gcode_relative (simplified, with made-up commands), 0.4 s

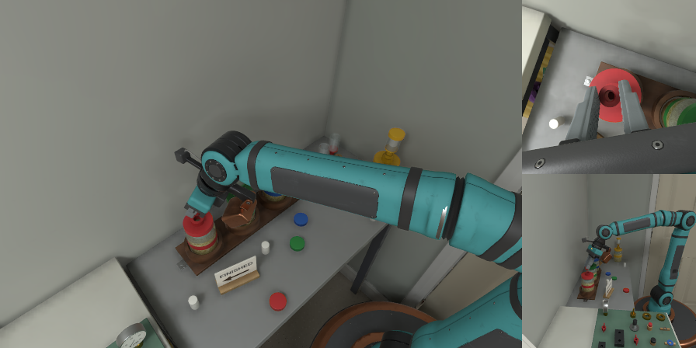R 634 155 976, 44 21 -87, 42 -91 0, 23. Camera 194 389 1595, 46 -50 -73, -75 -67 -2

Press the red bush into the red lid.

G91 G1 X-0.1 Y0.5 Z-21.1 A0.0 B0.0 C0.0 S1.2
